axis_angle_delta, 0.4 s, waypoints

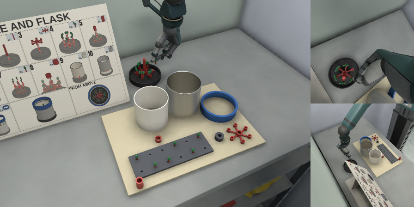R 728 93 72, -8 59 -80, 19 -78 -60, 1, tips 21 24 125, 20 40 113, 6 40 63. Base. Camera 131 447 573, 61 -34 -72, -50 -87 -1

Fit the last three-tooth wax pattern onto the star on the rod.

position: 1.1 0.4 -2.5; rotation: 0.03 0.02 -1.00 12.2; gripper: 0.0; thumb: 0.0 0.1 0.0; index: 0.0 -0.1 0.0; middle: 0.0 0.0 0.0
base: 0.0 0.0 0.0
